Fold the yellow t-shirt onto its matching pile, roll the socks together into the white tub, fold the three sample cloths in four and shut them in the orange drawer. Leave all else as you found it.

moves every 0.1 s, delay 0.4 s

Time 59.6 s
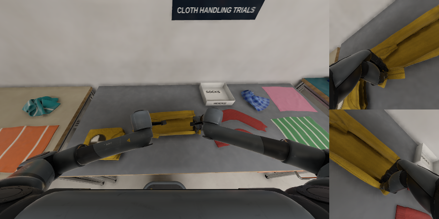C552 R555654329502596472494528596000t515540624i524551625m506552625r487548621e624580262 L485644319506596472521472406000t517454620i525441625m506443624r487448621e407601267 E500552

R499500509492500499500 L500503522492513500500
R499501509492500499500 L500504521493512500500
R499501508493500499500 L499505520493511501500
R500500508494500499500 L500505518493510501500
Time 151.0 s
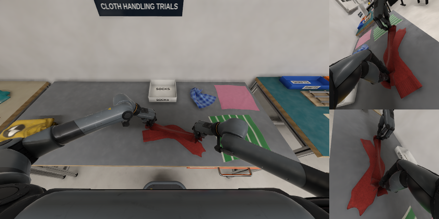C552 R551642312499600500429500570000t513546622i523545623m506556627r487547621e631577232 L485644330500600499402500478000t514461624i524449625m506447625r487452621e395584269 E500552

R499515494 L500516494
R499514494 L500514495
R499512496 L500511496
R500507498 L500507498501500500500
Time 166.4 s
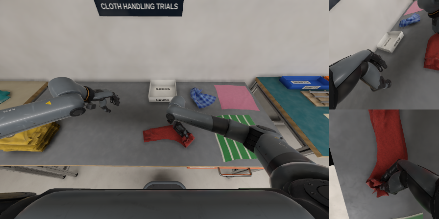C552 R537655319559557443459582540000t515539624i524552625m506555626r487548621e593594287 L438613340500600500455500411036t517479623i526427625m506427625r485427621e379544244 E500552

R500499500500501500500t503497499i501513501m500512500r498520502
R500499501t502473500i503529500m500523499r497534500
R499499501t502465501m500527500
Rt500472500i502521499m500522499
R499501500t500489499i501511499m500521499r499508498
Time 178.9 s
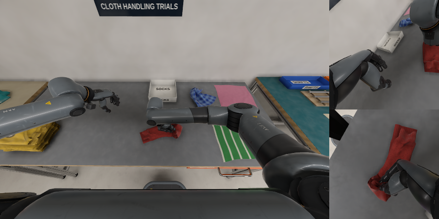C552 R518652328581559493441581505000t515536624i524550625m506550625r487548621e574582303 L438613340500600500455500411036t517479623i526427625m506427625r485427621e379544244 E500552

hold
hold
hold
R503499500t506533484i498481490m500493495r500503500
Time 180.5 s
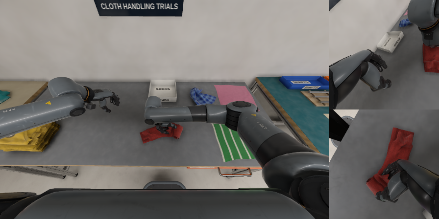C552 R516650328581559494441581505051t517513624i527580625m506580624r484580621e573580304 L438613340500600500455500411036t517479623i526427625m506427625r485427621e379544244 E500552

R495494500501500507500
R499492500501500509500
R502491500501500511500
R503490500501500512500
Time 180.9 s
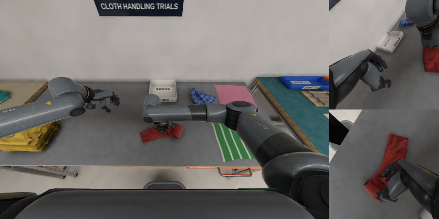C552 R512648328577564494436577505050t517514624i527580625m506580624r484580621e573580304 L438613340500600500455500411036t517479623i526427625m506427625r485427621e379544244 E500552

R504489500501500514500
R504489499501501515500
R505491499501501515500
R506493500501500515500
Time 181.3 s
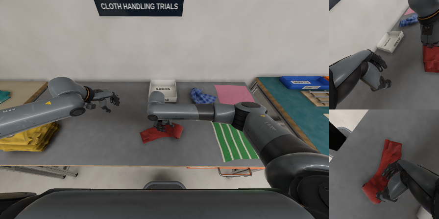C552 R511645328567574495426567506050t517514624i527580625m506580624r484580621e579580303 L438613340501600500455500411036t517479623i526427625m506427625r485427621e379544244 E500552

R506496500501500516500
R507498499501500516500
R509499499501500516500
R511500499501500517500
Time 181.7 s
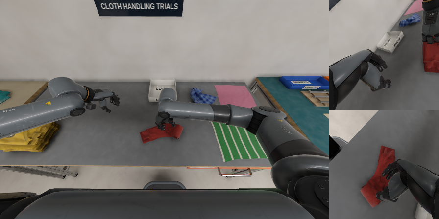C552 R512641328549587496413549507050t517514624i527580625m506580624r484580621e591580298 L438613340501600500455500411036t517479623i526427625m506427625r485427621e379544244 E500552

R513500498501500517500
R516500498501500517500
R517500499501500518500
R518500499501500519500
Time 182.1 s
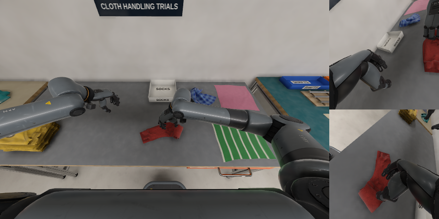C552 R515640328526597498404526508050t517514624i527580625m506580624r484580621e603581290 L438613340501600500455500411036t517479623i526427625m506427625r485427621e379544244 E500552

R518501499501500518500
R512501499501500511500
hold
hold
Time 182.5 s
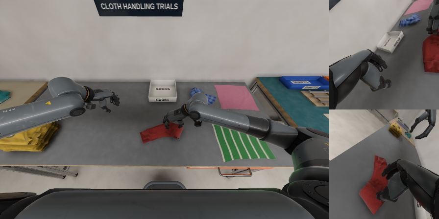C552 R520640327499600500400499507050t517514624i527580625m506580624r484580621e615581278 L438613340501600500455500411036t517479623i526427625m506427625r485427621e379544244 E500552

hold
hold
R505500499500504502500t500497500i500502500m500502500r500503500
R509501499500508505500e510494487
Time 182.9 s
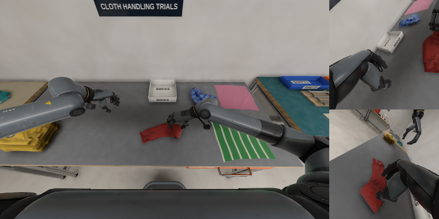C552 R524640327486599501401486507050t517514624i527580625m506580624r484580621e620580270 L438613340500600500455500410036t517479623i526427625m506427625r485427621e379544244 E500552

R511502498501510507500t500498500i500502500m500502500e511495482
R511503498502511508500e511497478
R510504498502511509500
R509506498503510510500
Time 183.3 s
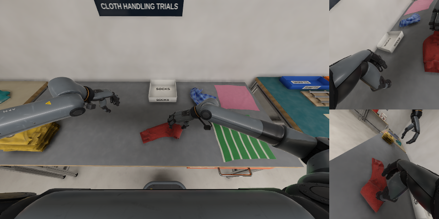C552 R525641327484599502402484511052t517512624i527581625m506581624r484581621e621580269 L438613340501600500455500411036t517479623i526427625m506427625r485427621e379544244 E500552

R507508499504509511500
R506510498504508511500
R505511499504506511500
R503513499504504511500
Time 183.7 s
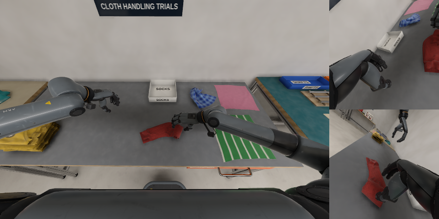C552 R529642327472596507408471526055t517511624i527582625m506582624r484583621e626578260 L438613340501600500455500411036t517479623i526427625m506427625r485427621e379544244 E500552

R501514499504502511500
R500514500504501511500
R498515501504500510500
R497516501504500508500
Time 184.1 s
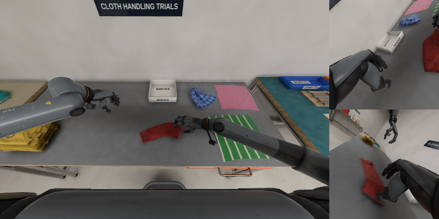C552 R531646327458589517417455533055t517511624i527582625m506582624r484583621e627581252 L438613340501600500455500411036t517479623i526427625m506427625r485427621e379544244 E500552

R498511500
hold
R500500500500500500500
hold
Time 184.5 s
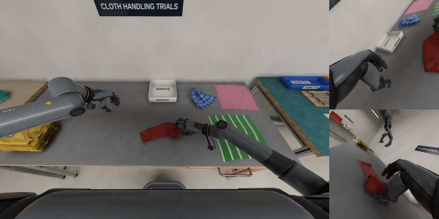C552 R530652327445580522426441531055t517511624i527582625m506582624r484583621e621594242 L438613340501600500455500411036t517479623i526427625m506427625r485427621e379544244 E500552

Rt500503500i500497500m500498500r500497500
R499500501t500509500i499492500m500492500r501492500
R499501501t500512500i499488500m500488500r501488500
Rt500511500i499488500m500488500r501488500
R499501500t500510500i499488500m500488500r501487500
R499502500t500510500i499489500m500489500r501492500
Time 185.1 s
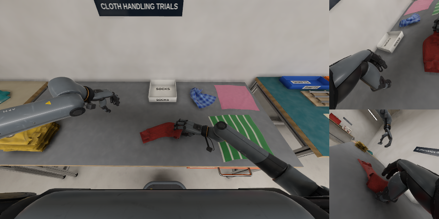C552 R530654327443579523427438531054t517512624i527582625m506582624r484582621e618598240 L438613340500600500455500411036t517479623i526427625m506427625r485427621e379544244 E500552

R499502501t500509500i500495500m500495500r501494499
R499502501t500504500i500496500m500496500r500496499
Rt501505498i500496499r500495500
R499501500t502517494i499488496m500494498r501493500
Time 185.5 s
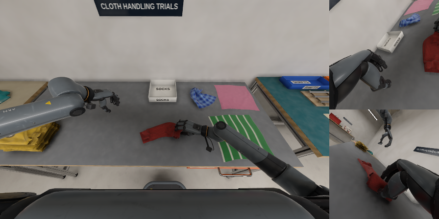C552 R529654327443579523427439531027t517525624i525567625m506568624r486567622e617599240 L438613340500600500455500411036t517479623i526427625m506427625r485427621e379544244 E500552

R499501500t503525490i499484494m500492497r501494500
R499502500t502518493i499489496m500494497
R499502500t502515495i499491497m500496498r500498500
R499501500t502512496i499492498m500497499r500498500
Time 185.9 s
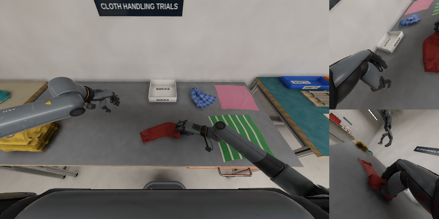C552 R529655327443579523427439531013t517532624i525561625m506561625r486561621e617599241 L438613340500600500455500411036t517479623i526427625m506427625r485427621e379544244 E500552

R499501501t501509497i499494498
R498502501t501506499i500495499m500498500
Rt501504499i500496499r500498500
R499502500t501503499i500497499
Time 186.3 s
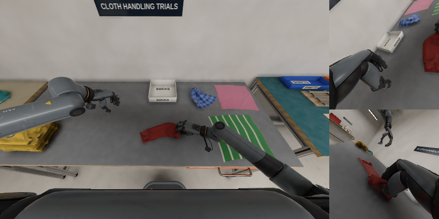C552 R529656328443579523427439531005t517537622i524557624m506558624r487555621e616600241 L438613340500600500455500411036t517479623i526427625m506427625r485427621e379544244 E500552

Rt500502500i500497499
Rt500501500m500499500
Ri500498500
Rt500501500
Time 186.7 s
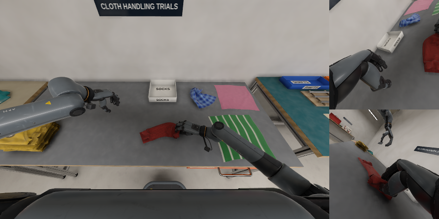C552 R528656328443579523427438530006t517536623i524558625m506559624r487554621e616600241 L438613340500600500455500411036t517479623i526427625m506427625r485427621e379544244 E500552

hold
Rr500499499
hold
R499500501500499499500r500499500
R496497502497497493500
R493494503495496487500e519468536
R493492504494495484500
R493492504494495484500
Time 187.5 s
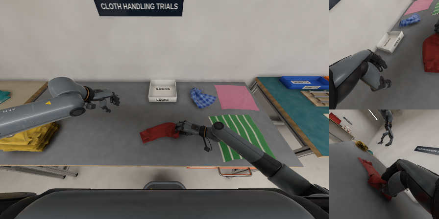C552 R528657328443579523427439530008t517534624i524557625m506558624r487552621e616601241 L438613340500600500455500411036t517479623i526427625m506427625r485427621e379544244 E500552

R493492503495495484500
R492493502495495484500
R492494502495495483500
R492495503495496483500
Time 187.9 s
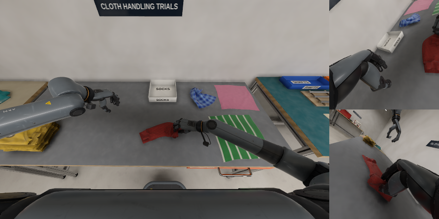C552 R526655329458590514415456529008t517533624i524557625m506558624r487552621e621590254 L438613340500600500455500410036t517479623i526427625m506427625r485427621e379544244 E500552

R492495503496496483500
R492496502496495483500
R492498502496495483500
R492498502497495483500
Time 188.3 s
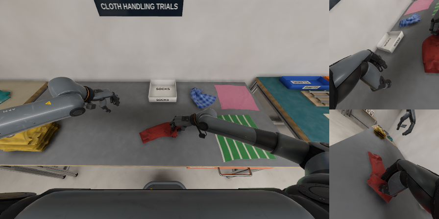C552 R523652330481598504405480524008t517533624i524557625m506558624r487552621e621583267 L438613340500600500455500410036t517479623i526427625m506427625r485427621e379544244 E500552

R491499501497495483500
R491500501497495483500
R491501501498495483500
R492501501498494483500
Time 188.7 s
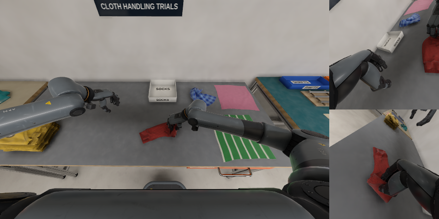C552 R521651330506600498402507518008t517533624i524557625m506558624r487552621e614583277 L438613340500600500455500410036t517479623i526427625m506427625r485427621e379544244 E500552

R492501500498494483500
R491501500499495483500
R491502500499495482500
R491502500499495482500
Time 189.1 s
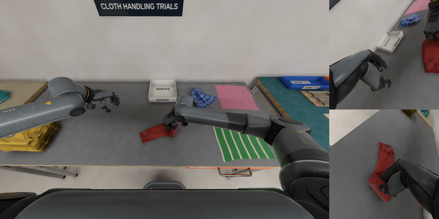C552 R518652331532595496406532510008t517533624i524557625m506558624r487552621e604583288 L438613340500600500455500410036t517479623i526427625m506427625r485427621e379544244 E500552

R491503499500495483500
R492504499500495483500e466495514
R492504499500495483500
R493504499501495484500
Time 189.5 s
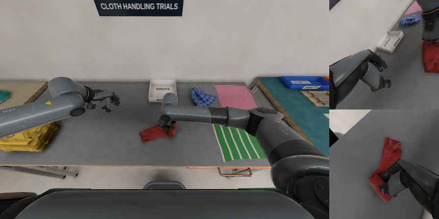C552 R515652331556583497417556502008t517533624i524557625m506558624r487552621e591581297 L438613340500600500455500410036t517479623i526427625m506427625r485427621e379544244 E500552

R495502499501496490500
hold
hold
hold
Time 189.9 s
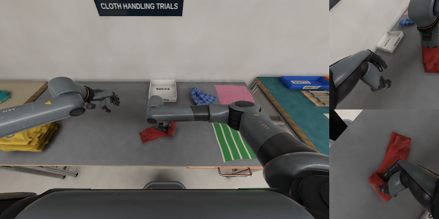C552 R513653331575566502434575497008t517533624i524557625m506558624r487552621e575580304 L438613340500600500455500410036t517479623i526427625m506427625r485427621e379544244 E500552

hold
R499500500500500501500
R498500500500500506500t500499500i500502500m500502500r500503500
R497500499500500511500t500490500i501512501m500512501r499512501
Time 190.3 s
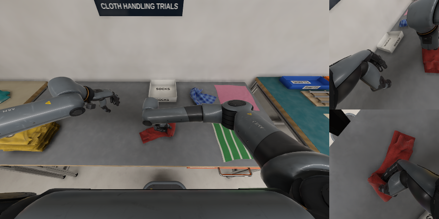C552 R512653331579561505439579496008t517533624i524557625m506558624r487552621e570580305 L438613340500600500455500411036t517479623i526427625m506427625r485427621e379544244 E500552

R496499499500500513500t500481500i502522500m500521500r498523501
R495499499499500514500t500480500i502522500m500517500r498524500
R495500499499500513500m500514499
R495500500499500513500m500507500r499510499
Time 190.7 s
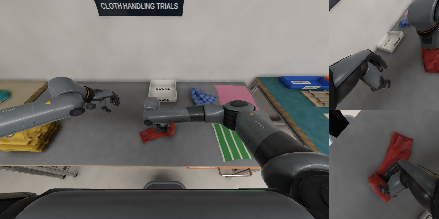C552 R511653331575566505434575496010t517532624i524558625m506559624r487554621e572580304 L438613340501600500455500411036t517479623i526427625m506427625r485427621e380544244 E500552

R495499500499500513500i500503499
R494499500499500513500
R494499499499500514500
R495499499499500514500
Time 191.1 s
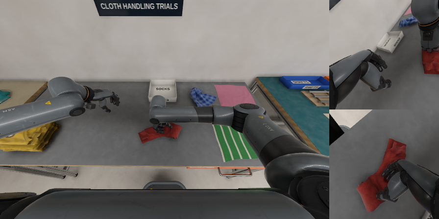C552 R508653330561579504421561495052t517512624i527581625m506580624r485579622e579581302 L438613340501600500455500411036t517479623i526427625m506427625r485427621e379544244 E500552

R495498500499500513500
R495498500499500513500
R495498500499500513500
R495498499499500512500
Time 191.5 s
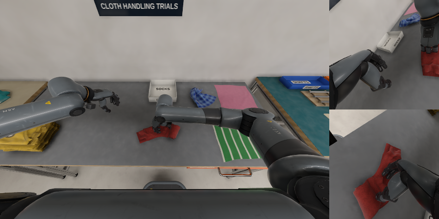C552 R505653330543590503410543494056t517510624i527583624m506583625r484583621e586583299 L438613340501600500455500411036t517479623i526427625m506427625r485427621e379544244 E500552

R495499500500500507500
R494499500500500504500
R496493499500500505500
R501486499499500508500
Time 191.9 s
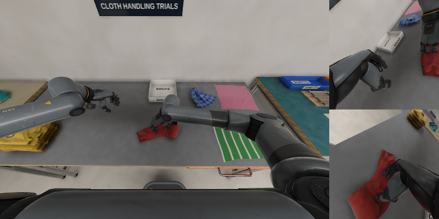C552 R502653330525597502403525493056t517510624i527583624m506583625r484583621e592585295 L438613340501600500455500411036t517479623i526427625m506427625r485427621e379544244 E500552

R505484500499500511500e518495492
R507486501499501513500
R509489501499501513500
R512493501499500514500
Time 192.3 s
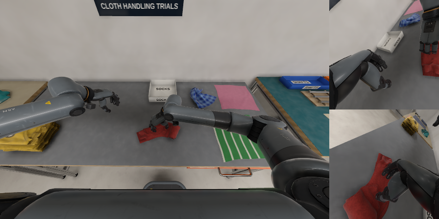C552 R500650330516599501402516493056t517510624i527583624m506583625r484583621e594586293 L438613340501600500455500410036t517479623i526427625m506427625r485427621e380544244 E500552

R518495501499500516500
R524496501498500517500
R529497502498500518500
R530498502499500517500
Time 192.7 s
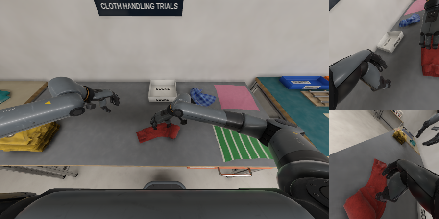C552 R503645330497600500400497493056t517510624i527583624m506583625r484583621e602585288 L438613340501600500455500411036t517479623i526427625m506427625r485427621e379544244 E500552

R519500501499500511500
R507501501
R499500500
hold
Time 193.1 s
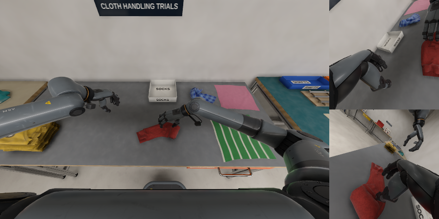C552 R512643331472596498404472494056t517510624i527583624m506583625r484583621e611586278 L438613340501600500455500411036t517479623i526427625m506427625r485427621e379544244 E500552

R500500499t500504500i500497501m500497500r500497500
R506500497500504501500m500499500r500495500
R513500495500509502500t501516498i499491500m500496499
R516501493500513502500t500502500i500497500m500497500
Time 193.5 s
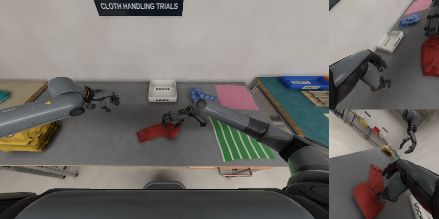C552 R516643331465594497406465494056t517510624i527583624m506583625r484583621e614587273 L438613340501600500455500410036t517479623i526427625m506427625r485427621e380544244 E500552

R516501492501514503500t501511498i499493499m500494499
R516502493501514505500t500495501i500502500m500499501
R515503493501514506500t500495500e514493474
R513504494501513507500m500502500
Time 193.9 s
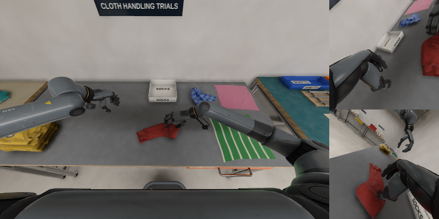C552 R519643329464593501407464502042t517520623i526577625m506580624r485578621e617586270 L438613340501600500455500411036t517479623i526427625m506427625r485427621e379544244 E500552

R511505494502512508500i500501500
R509507495503510509500
R508507496503508509500
R506508497503506509500
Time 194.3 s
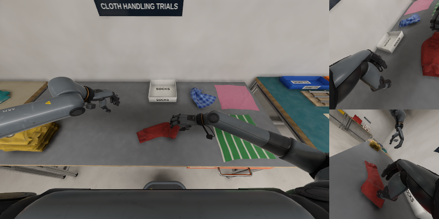C552 R525644327458590510412457521044t517517624i526577625m506578625r485578621e624584259 L438613340501600500455500411036t517479623i526427625m506427625r485427621e379544244 E500552

R504508498504504508500
R501510500504502508500
R499512500504501508500
R498515500503500508500
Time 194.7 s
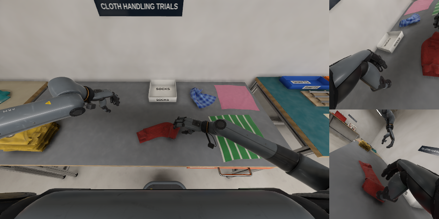C552 R529646325449583520423445531046t517515623i526578625m506578624r485578621e625587247 L438613340501600500455500411036t517479623i526427625m506427625r485427621e379544244 E500552

R497515501503500508500
R497510501
hold
R500500500500500500500
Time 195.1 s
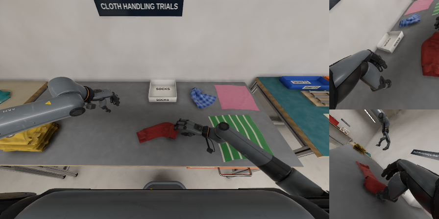C552 R529651325440575526431434530046t517515623i526578625m506578624r485578621e618598237 L438613340501600500455500411036t517479623i526427625m506427625r485427621e379544244 E500552

hold
Rt500503500i500497500m500498500r500497500
R500501501t500505500i500495500m500496500r500495500
R499501501t500505500i500495500m500496500r500494500
R499502501t500504500i500495500m500496500r501494500
R499502501t500504500i500495500m500496500r501494500
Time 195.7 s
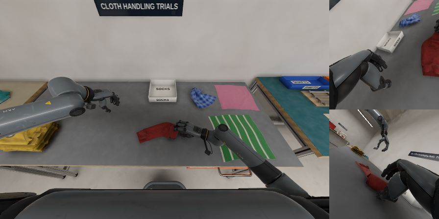C552 R528654326435571528435429528046t517515623i526578625m506578624r485578621e612605234 L438613340500600500455500411036t517479623i526427625m506427625r485427621e379544244 E500552

R498502501i500495500m500496500r501494500
Rt500503500i499495500m500496500r501494500
R499501500t500504500i499495500m500496500r501494500
R499502501i499494500m500496500r501494500
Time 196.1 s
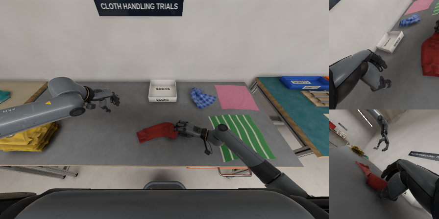C552 R528654326435571528435429528037t517520623i526572625m506574624r485572621e612605235 L438613340500600500455500411036t517479623i526427625m506427625r485427621e379544244 E500552

R498502501t500504500i499494500m500496500r501494499
R498502501t500504500i499494500m500496500r501494499
Rt500504500i499494499m500496500r501494500
R499502500t500504500i499494499m500496500
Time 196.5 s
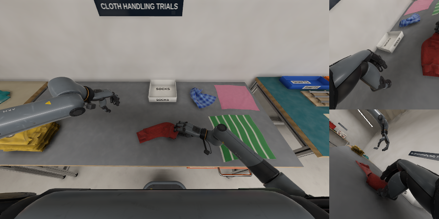C552 R527655326435571528435429528027t517524623i525566625m506569624r486564621e611606235 L438613340500600500455500411036t517479623i526427625m506427625r485427621e379544244 E500552

R499502500t500505500i499495500m500496500r500495500
R498502501t500505500i500496500m500496500r501494500
R498502501t500505500i500495500m500496500r501494500
R498502501t500505500i499494499m500496500
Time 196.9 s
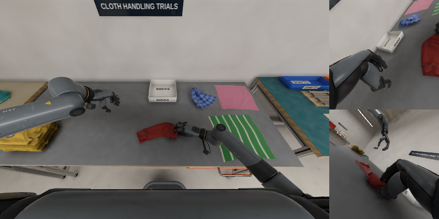C552 R526656327435571528435429528017t517528624i525559625m506564624r487556621e610606236 L438613340500600500455500411036t517479623i526427625m506427625r485427621e379544244 E500552

Rt500506500i499494499m500495500
R499501501t500507499m500495500
Rt500507499m500495500
R499501500t500504499i500498499m500494500
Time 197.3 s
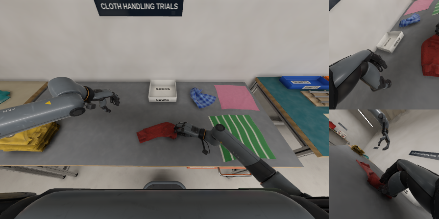C552 R526657327435571528435429528008t517533624i524554625m506559624r487550622e610607236 L438613340500600500455500411036t517479623i526427625m506427625r485427621e379544244 E500552

Rm500494499
Rt500506499i500497499
Rt502519494i499489496m500495497
Rt504532486i498481492m500492494
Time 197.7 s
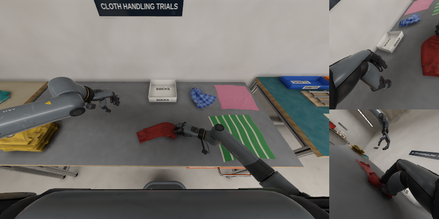C552 R525657327435571528435429528003t516534625i524552625m506555625r487548621e609607237 L438613340500600500455500411036t517479623i526427625m506427625r485427621e379544244 E500552

Rt506541479i498475488m500488493
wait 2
R500499500500500499500e504496504
R498494501497497493500
R496489502495494487500t506540479
